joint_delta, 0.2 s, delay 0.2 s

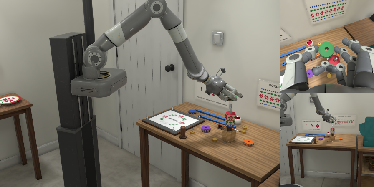R joints -24 47 2 107 -10 -31 106, 703 354 255, 64 47 -61, 59 -81 0, 47, tips 0 -39 175, 30 55 178, 0 32 179, -30 -25 119. Torso joints 919. Base. Camera 861 -1340 853, -37 87 -33, 93 38 -3

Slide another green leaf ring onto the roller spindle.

R508501497493498506497486t500510498i500501501m500486496r500500500 B500500500
